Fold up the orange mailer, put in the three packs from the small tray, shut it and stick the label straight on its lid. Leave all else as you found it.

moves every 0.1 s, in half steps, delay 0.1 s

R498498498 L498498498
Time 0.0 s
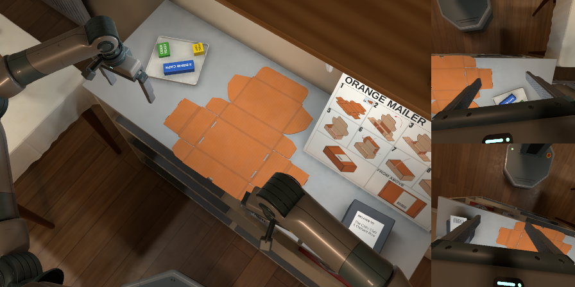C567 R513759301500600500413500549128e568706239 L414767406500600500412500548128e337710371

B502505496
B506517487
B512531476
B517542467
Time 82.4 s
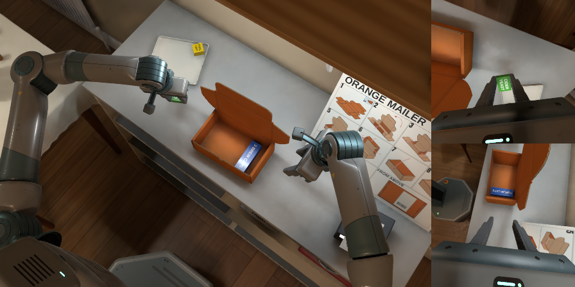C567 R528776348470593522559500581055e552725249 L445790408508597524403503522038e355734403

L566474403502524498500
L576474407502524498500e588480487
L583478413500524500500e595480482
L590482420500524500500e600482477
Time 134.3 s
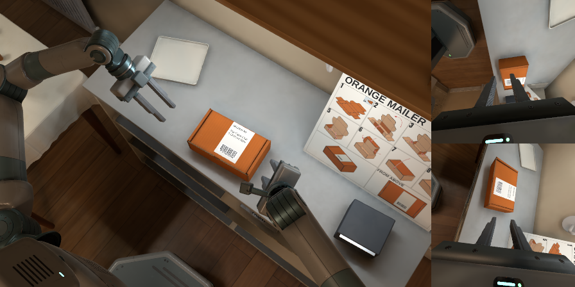C567 R512771342492580560548450573040e555723225 L440771388548582469554500584040e328743400

done
